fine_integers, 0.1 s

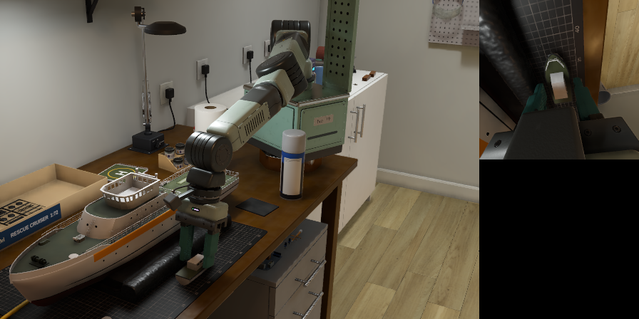R 581 380 39, 19 9 -98, -41 91 0, 46. Camera 1101 1234 641, -55 -75 -36, -81 58 2
58119,38045,3922,-6196,28711,669,4620

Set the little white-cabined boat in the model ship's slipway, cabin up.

58165,38016,3942,-6195,28708,668,1819
